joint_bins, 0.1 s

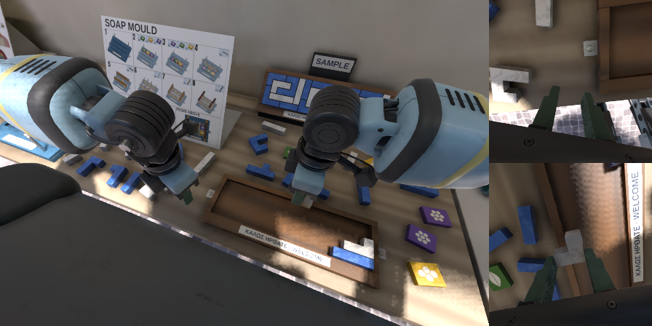R joints 114 16 -93 106 89 -87 0, 418 -12 934, 0 0 -100, -100 1 0, 38. L joints 125 61 -108 143 -94 80 61, 321 234 928, 1 -1 -100, -33 -94 1, 30. Torso joints 426. Base. Head 21 53. Camera 172 26 1326, 56 21 -80, 36 -93 0

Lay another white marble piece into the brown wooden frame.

128 128 128 129 128 128 129 66 128 129 128 129 128 128 128 71 128 121 117 128 128 128
